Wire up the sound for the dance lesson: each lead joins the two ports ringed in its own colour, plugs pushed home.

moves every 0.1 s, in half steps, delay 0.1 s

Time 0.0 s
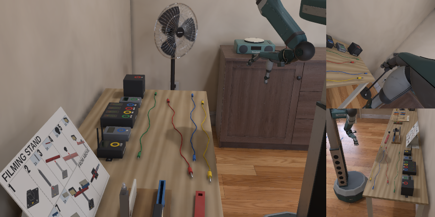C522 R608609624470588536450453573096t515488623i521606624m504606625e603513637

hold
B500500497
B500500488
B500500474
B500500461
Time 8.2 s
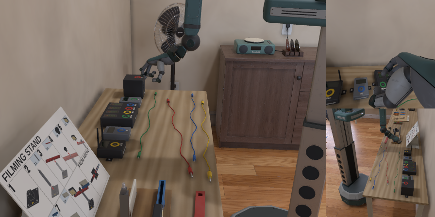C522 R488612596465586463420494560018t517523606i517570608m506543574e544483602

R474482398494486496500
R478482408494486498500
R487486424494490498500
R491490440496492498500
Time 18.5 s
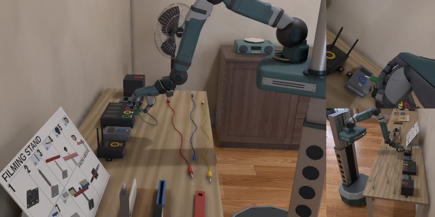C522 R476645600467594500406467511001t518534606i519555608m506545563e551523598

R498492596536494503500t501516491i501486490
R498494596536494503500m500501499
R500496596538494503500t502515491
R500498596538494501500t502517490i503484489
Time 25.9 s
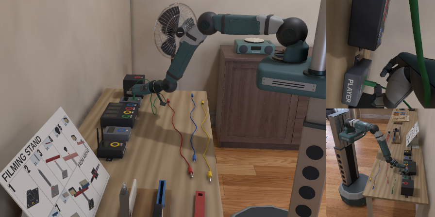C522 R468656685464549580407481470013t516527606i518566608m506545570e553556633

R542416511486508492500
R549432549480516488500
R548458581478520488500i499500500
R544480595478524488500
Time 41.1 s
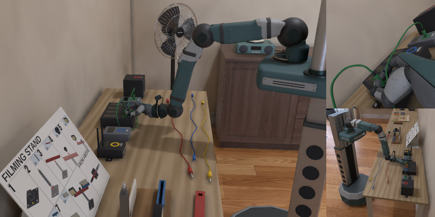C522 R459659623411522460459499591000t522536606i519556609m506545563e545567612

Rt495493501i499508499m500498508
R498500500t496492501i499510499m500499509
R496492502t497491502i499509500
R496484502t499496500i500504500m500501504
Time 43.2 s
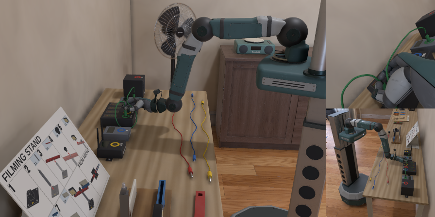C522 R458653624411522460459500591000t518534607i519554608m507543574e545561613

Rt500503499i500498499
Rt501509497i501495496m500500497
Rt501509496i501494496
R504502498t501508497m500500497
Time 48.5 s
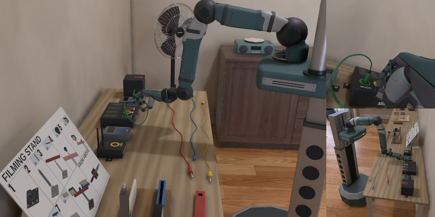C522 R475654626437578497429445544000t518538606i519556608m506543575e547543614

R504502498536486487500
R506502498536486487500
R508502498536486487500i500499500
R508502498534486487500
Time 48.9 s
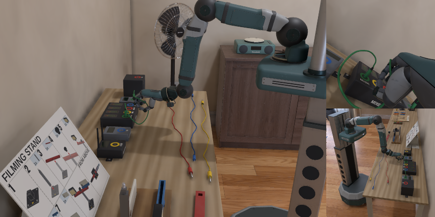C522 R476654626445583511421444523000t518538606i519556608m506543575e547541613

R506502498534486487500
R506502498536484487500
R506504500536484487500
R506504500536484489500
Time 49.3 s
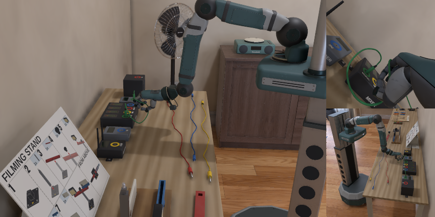C522 R478655627451583526414448502000t518538606i519555608m506543575e547539612

R506504500536484489500
R508506500534484487500
R508506500534484487500i500501500
R508506498534482489500
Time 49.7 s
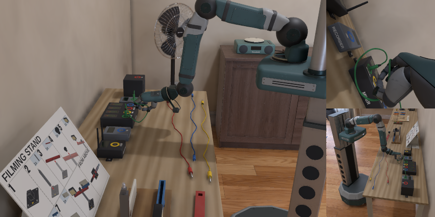C522 R479656628454579540411458481000t518538606i519555608m506543575e547538611

R506506498536482489500
R506506498534482489500
R508506500534482489500
R508506500534482487500t500494500i499507500
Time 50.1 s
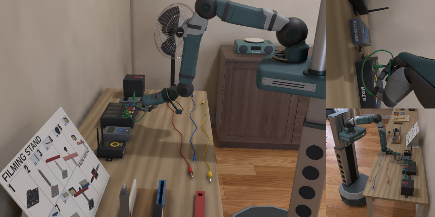C522 R480657628454571553412473461000t518538606i519555608m506543575e547538610

R508508500534482487500t499482500i497522499
R508506500534482489500t498478501i496530498
R508506500530484491500t497483501i496527497
R508506498524488494500t498492500i497519497
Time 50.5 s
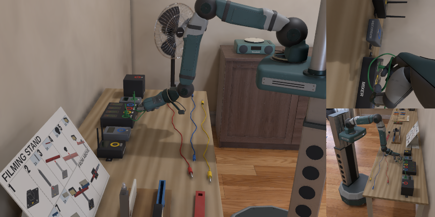C522 R482658629453561563416491447019t517523607i517573607m506543575e547539610

R506502498514492496500t500497500i499506499
R506498496i500494502
R506494494i501490503
R506494494i501491502
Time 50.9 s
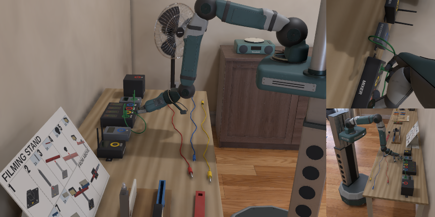C522 R483658629451556567420500441035t516515607i515588605m506543575e547539609

R504494494500500500500
R506494492500498500500
R508492490i500499500
R508490490
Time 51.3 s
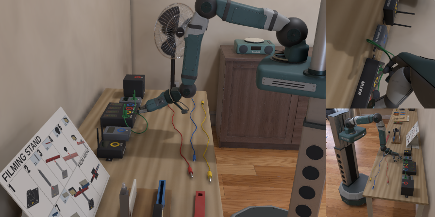C522 R484657627450556567420500440031t516515607i516579608m506543575e547537609

R510488488500498500500
R512488484
R514486482500498500500
R516484482500496500500
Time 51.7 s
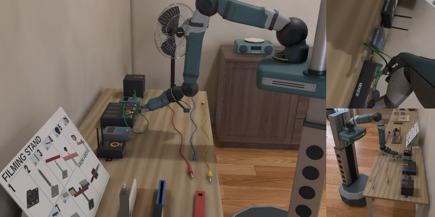C522 R486655625449556566421500439031t516515607i516578608m506543575e548535607

R516482482
R514484482500496500500
R508490488
hold
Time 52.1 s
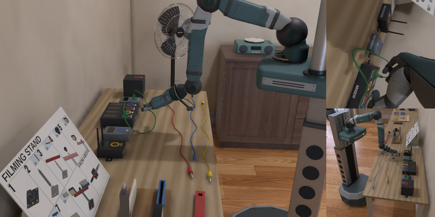C522 R489651621448556565422500437031t516515607i516578608m506543575e548531605

hold
hold
hold
hold
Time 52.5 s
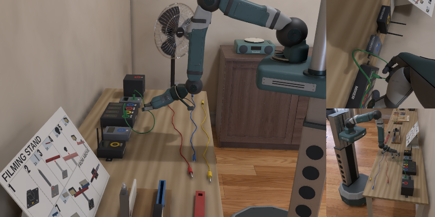C522 R489651620447556564423500437031t516515607i516578608m506543575e549531605

R504496496
R506492492
R506494494
R502498498500500500500
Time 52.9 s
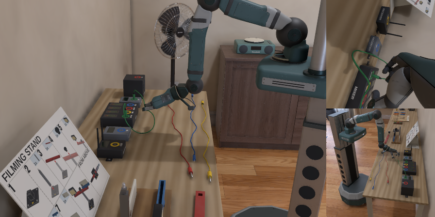C522 R490650619447556564423500436031t516515607i516578608m506543575e549530604

R500500500
hold
R502498498498500500500t500504499i501494500
R512498484490502500500t500506500i500499500
R521498468480504500500t500505499i501495499m500500498
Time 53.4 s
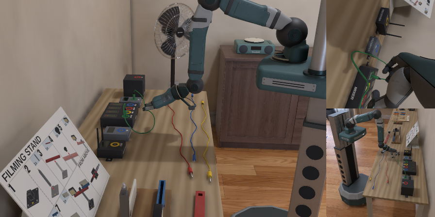C522 R490650619447556564423500436029t516516607i516577608m506543575e549529604

R531498453470508501500t501504499i501495500m500500499
R539496445464510499500
R541496441462510499500t500502500i500496501m500500501
R541496439462510499500i500497500
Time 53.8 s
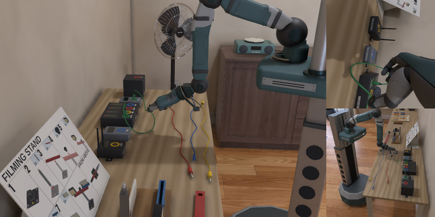C522 R496650610450567554420488441020t517522606i517571607m506543574e549527600

R541498439462510497500t500501500
R541498439462510497500
R541498439462510495500t501505499i501494498m500500498
R541498439462510495500t500502500i500499500m500501500
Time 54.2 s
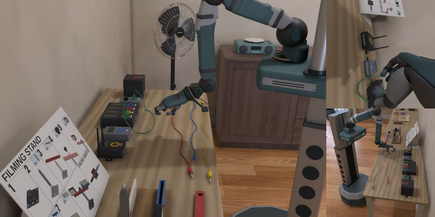C522 R505649597454581537416474453017t517523606i517568608m506543574e550524594

R541498437464508495500t500504499i500496499m500500499
R541500439464508493500t500500501i499503501m500500501
R541500439464508493500
R541498439464510493500
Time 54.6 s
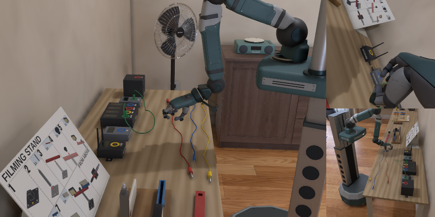C522 R513650584460590518412467466012t517527606i518565607m506543573e551523587

R541498439464508491500t500499500i500501500
R539500439464508489500
R539500439464508489500
R539500437464508489500
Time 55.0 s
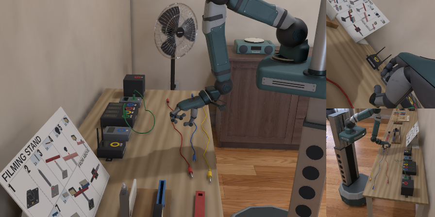C522 R522649571466594496408466481015t517526607i517568608m506543574e552522580

R537500437466508487500
R535502437468508485500
R535508437468506485500
R535514435468506485500
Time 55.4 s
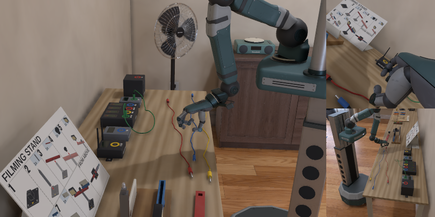C522 R529650557473593475404471494015t517526606i517568607m506543574e554523571

R535520435468508483500
R533526439470508483500
R533536443470508481500
R531546447470510481500
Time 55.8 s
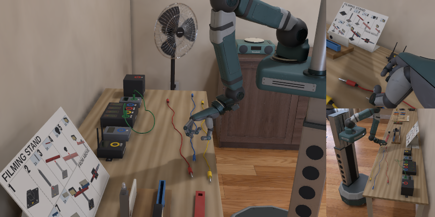C522 R536653544482588456402482505015t517526606i517568607m506543574e555528561

R529554453472510481500
R529558461478510482500
R534556475486504488500
R534548485492498496500
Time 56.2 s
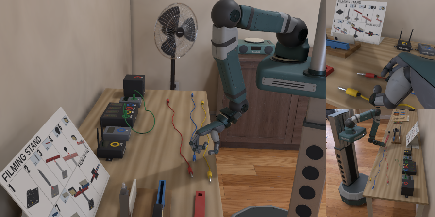C522 R542664534489580440401497514015t517526606i517568607m506543574e556540552

R522530494
hold
R502500500
hold
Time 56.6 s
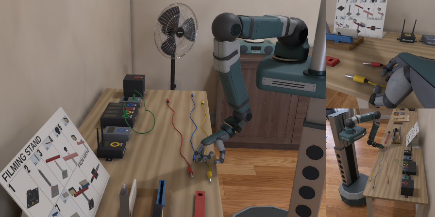C522 R547670531491577437401499513015t517526606i517568607m506543574e556548548

R500500498
R498500484500496500500
R495502470500494500500
R493504456500490498500
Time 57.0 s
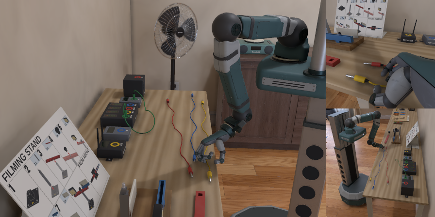C522 R547670530492577437401499512015t517526606i517568607m506543574e557548547

R493508452500490498500
R495514456500490500500
R497518466500492500500
R498520480
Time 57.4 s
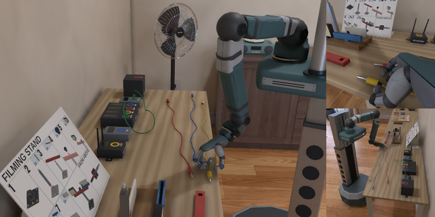C522 R546672521496578437400500506015t517526606i517568607m506543574e560548543

R498518492
R500512500
hold
Rt500505500i500495500
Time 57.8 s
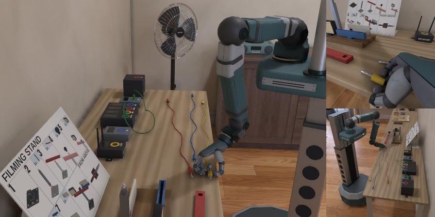C522 R545675519497578437400500504015t517526606i517568607m506543574e560551541

hold
hold
Ri501495500
hold
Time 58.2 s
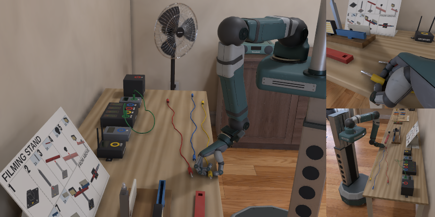C522 R545675519497578437400500504009t518530606i518564607m506543574e560551541

Rt500502500i501495500
Rt500503500i500495500
Ri500495500
Rt500500499i500499499
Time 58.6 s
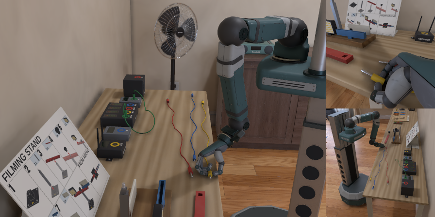C522 R546676519497578437400500504005t518532606i518559608m506543574e560551541

Rt500502498i501498498m500500498
Rt500505497i501495497m500500497
Rm500500497
Rt500504499m500500497
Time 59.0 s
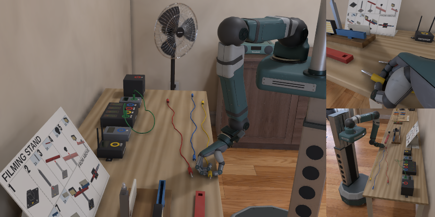C522 R546676519497578437400500504003t518532606i519558607m506544572e560551541

Rm500500497
Rt500504498m500500497
Rt500505498i501494498m500500497
Rm500500497
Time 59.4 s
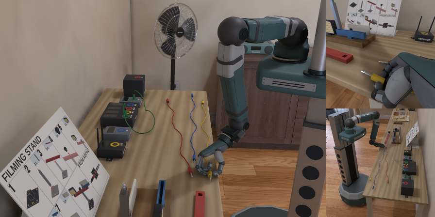C522 R546676519497578437400500504003t518533606i518558607m506544568e560551541

R500500500t500506497i501492496m500500497
R500490500t500511494i502488493
R500478500t501512493i503487492m500501498
R494460502502500502500t501508496i502490495m500501498
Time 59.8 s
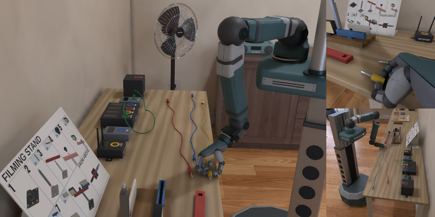C522 R546675519497578437400500504002t518534606i518558607m507544565e560550541

R488448504504498504500t500504498i501494497
R480442508510494512500
R472444513516488518500t500504498
R464448515520486522500
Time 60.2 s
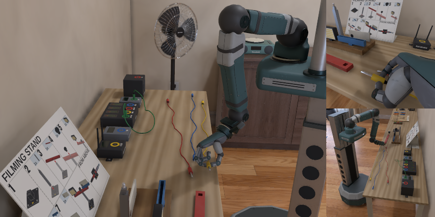C522 R543665520496580440400496502003t518534606i518558608m507545563e561540544

R460450517522484524500
R456456519524484524500
R454460519524486524500
R452462521524486524500
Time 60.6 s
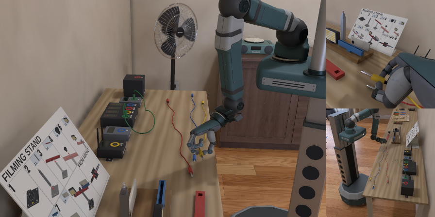C522 R535656524488587452402481490003t518534606i518558608m507545563e561529550

R450466523526486524500
R448472525526488522500
R448476525526488522500
R446478525528488521500
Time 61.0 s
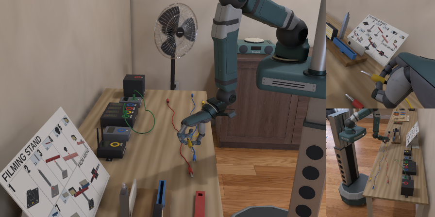C522 R525649529478592467408469476003t518534606i518558608m507545563e561522556

R446482527528488521500i502492496
R447486529528488521500i501493496
R445488529530488521500t501505498i502492496
R445492529530488519500
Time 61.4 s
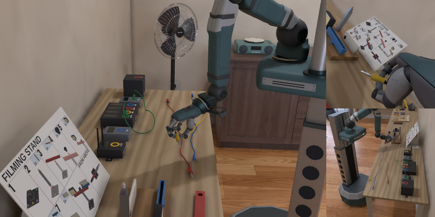C522 R513645535466593484416462461003t518534606i519558608m507545563e560519561

R445494529530488519500t500504498i501493496
R447496529530488519500t500505498
R445494529530488519500t500504498
R445494529532488519500
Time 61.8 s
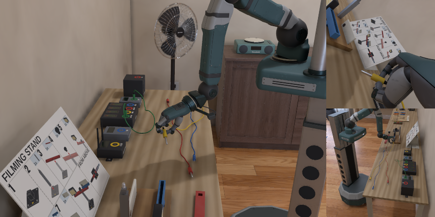C522 R502644541454589500426462445003t518534606i518558608m507545563e558520565

R445496529532490519500
R445498529532490517500t500505497
R445498529532490517500t500504498
R445498529534490517500
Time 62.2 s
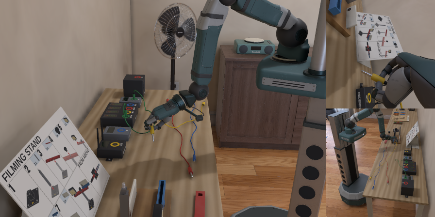C522 R490643548442580516435467431003t518534606i518558608m507545563e555522568

R445498529534490517500
R445502529534490517500
R442504527534490517500
R442508525534490515500
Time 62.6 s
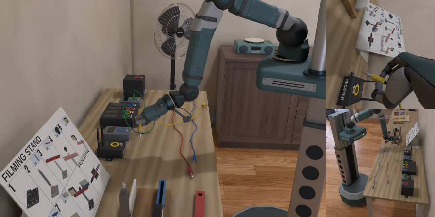C522 R478642554432567529444478420003t518533606i518558608m507545563e552526571

R442510523534490515500
R444516521534490515500
R444518519530492513500t500506497i501492496
R446520515520496508500t501507496i502491495
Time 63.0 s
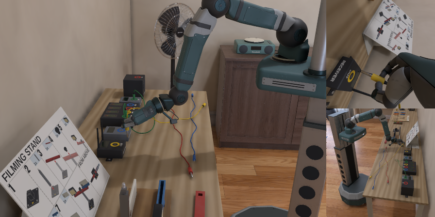C522 R465644559423551538452493412003t518533606i518558608m507545563e549533573

R454520511510500504500t501509496i502490494
R474512504t501510495i503488493
Rt501511494i503487492
Rt500507497i499491495
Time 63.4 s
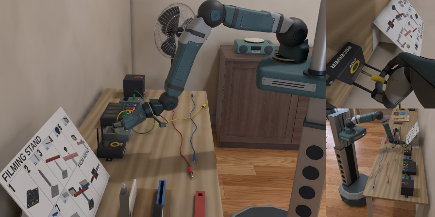C522 R456647562420544541454500411002t518534606i521558607m507545563e547541575

Rt501504499i496494497
R500500500i501494497
Rt501504498
hold
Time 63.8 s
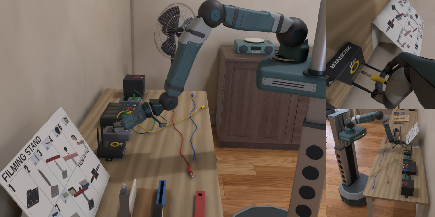C522 R456647562420544541454500411003t518533607i518558608m507545563e547541575

hold
R496510498496502500500
R490520496494502500500
R490524496494502500500
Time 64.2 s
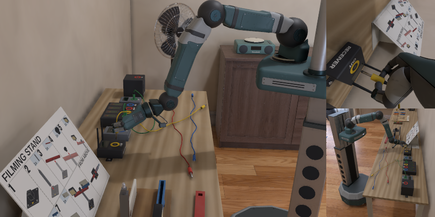C522 R456648562420544541454499411003t518533606i519558608m507545563e546542575

R496522496
R500518498
R500512500
R498508500
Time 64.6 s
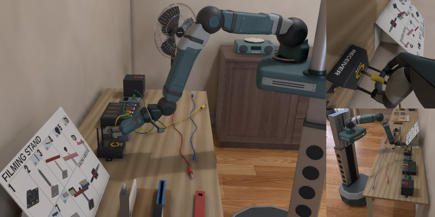C522 R455653561421545541453497412003t518533606i519558608m507545563e545547575

R496506498
R496506498
R496508498
hold
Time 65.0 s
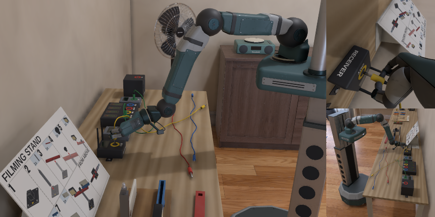C522 R454654561421545541453497412003t518533606i519558608m507545563e545548574

hold
hold
hold
R502502498
